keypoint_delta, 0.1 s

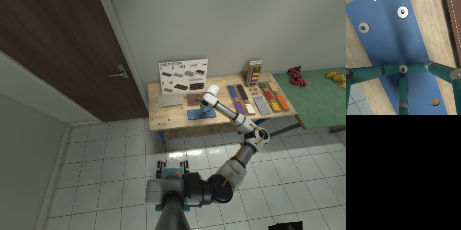R 251 903 463, 0 100 1, 70 0 72, 15, tips 0 -14 199, 12 7 200, -12 7 200. Base. Camera 1781, 0 90 44, 100 0 0

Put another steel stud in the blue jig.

R480475487493502513498498520t500500500i500500500m500500500 B500500500
